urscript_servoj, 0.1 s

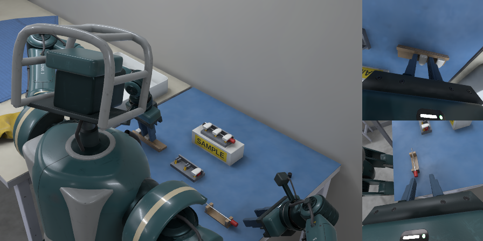R joints 94 92 -99 126 -50 61 -68, 322 -231 58, 2 74 -67, 100 -1 1, 34. L joints 122 59 -124 130 89 -72 69, 379 232 27, 18 0 -98, -2 100 0, 27. Torso joints 246. Base. Camera -354 -643 903, 57 57 -58, 71 -70 2
servoj([1.6373, 1.5990, -1.7201, 2.2023, -0.8665, 1.0719, -1.1828]) # right
rq_move(176) # right
servoj([2.1275, 1.0383, -2.1577, 2.2761, 1.5478, -1.2577, 1.2035]) # left
rq_move(191) # left
set_torso([0.246])
set_base([0.000, 0.000, 0.0000])

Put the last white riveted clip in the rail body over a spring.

servoj([1.6375, 1.5978, -1.7196, 2.2022, -0.8669, 1.0721, -1.1809]) # right
servoj([2.1256, 1.0385, -2.1594, 2.2757, 1.5449, -1.2570, 1.2035]) # left
rq_move(254) # left
